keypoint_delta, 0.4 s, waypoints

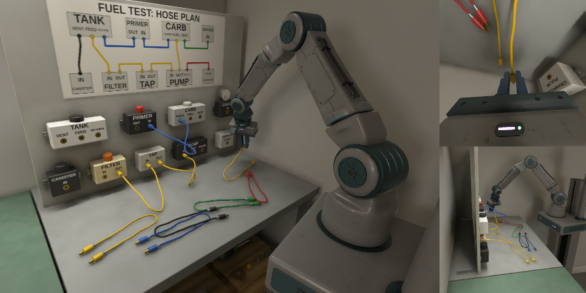R 126 408 1058, 15 92 36, -92 -1 40, 12. Camera 509, 2 37 93, 100 -4 0

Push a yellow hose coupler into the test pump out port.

R447490430443500523462501492
